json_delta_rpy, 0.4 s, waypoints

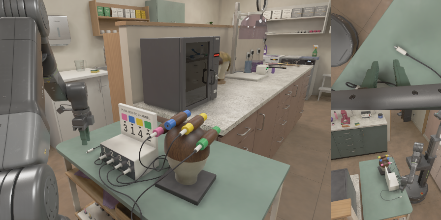R 403 454 902, -1 0 -100, 72 70 0, 28. Base. Camera 37 -359 1327, 70 63 -34, 67 -75 -3

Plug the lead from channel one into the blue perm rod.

{"arm": {"position": {"x": 22.0, "y": 22.2, "z": -13.4}, "rotation": {"roll": -0.2, "pitch": -0.4, "yaw": 33.1}}}
